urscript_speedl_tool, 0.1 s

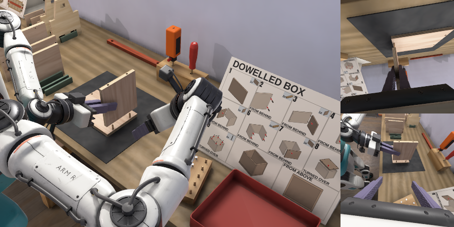R -30 628 690, -38 76 52, 80 0 60, 104. L -175 699 859, 59 43 69, -76 0 65, 12. Base. Camera 812, 1 65 76, 100 -1 0

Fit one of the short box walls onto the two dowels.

speedl(in_tool([0.000, 0.000, 0.000, 0.00, 0.00, 0.00]), a=5) # right
rq_move(47) # right
speedl(in_tool([0.000, 0.000, 0.000, 0.00, 0.00, 0.00]), a=5) # left
rq_move(254) # left
set_base([0.000, 0.000, 0.00])
